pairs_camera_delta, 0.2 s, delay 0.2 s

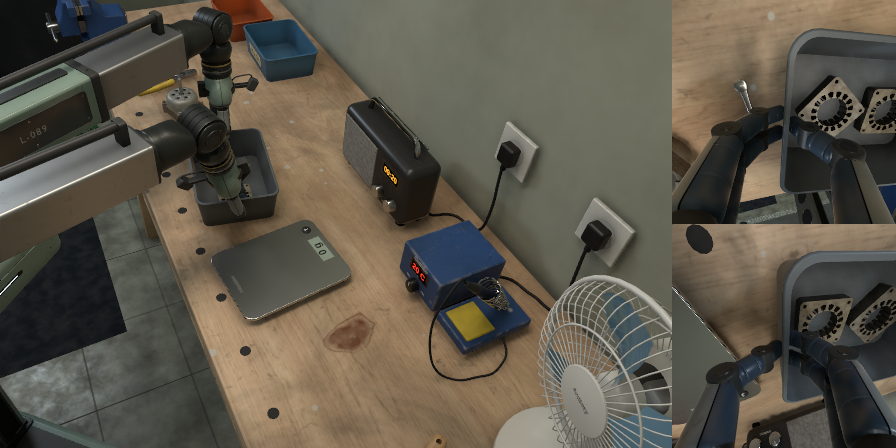R -189 -38 1104, 9 45 89, -31 -83 46, 0, tips 0 -8 145, 12 7 146, -12 6 146. L -246 -191 1245, -4 78 63, 29 61 -74, 0, tips 0 11 145, 12 -6 147, -12 -6 147. Camera 830, 7 -70 -71

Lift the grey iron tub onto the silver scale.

R: position x=+0 y=-7 z=-8 thumb thumb_x=+0 thumb_y=+30 thumb_z=-21 index index_x=+0 index_y=-24 index_z=-14 middle middle_x=+0 middle_y=-22 middle_z=-13 | L: position x=+0 y=-6 z=-8 thumb thumb_x=+0 thumb_y=-32 thumb_z=-19 index index_x=+0 index_y=+24 index_z=-15 middle middle_x=+0 middle_y=+23 middle_z=-14
